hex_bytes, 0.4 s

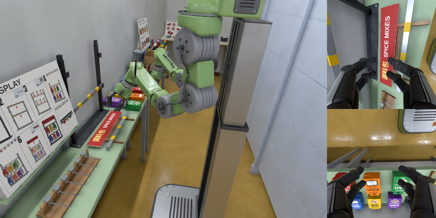R -43 578 1383, -17 99 2, -13 0 -99, 79, tips 18 -48 147, 18 47 147, -18 47 147, -18 -47 147. L -245 546 1045, -50 86 7, 86 50 -11, 25, tips 18 21 147, 18 -20 146, -18 -20 146, -18 20 147. Base. Camera 698, 3 47 88, 100 -6 0

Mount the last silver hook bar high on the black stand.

8008008008008008006008008008008008008008008008008008008007DD96286F45B7F77D9C80800800800800800800800800800800800800800800800
